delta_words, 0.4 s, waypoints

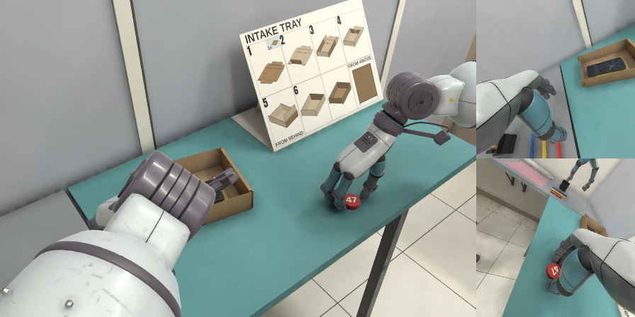R 247 689 676, 0 100 1, -91 0 -42, 46, tips 21 21 153, 30 89 154, 6 86 154. L -153 556 412, 0 100 -1, 76 -1 -65, 92, tips 20 -7 153, 30 -119 155, 5 -119 154. Base. Camera 710, 0 65 76, 100 1 0

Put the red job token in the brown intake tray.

R down 4 close 15t500509500i500493500m500492500 L right 0 close 1t500501500i500499500m500500500 B500500500
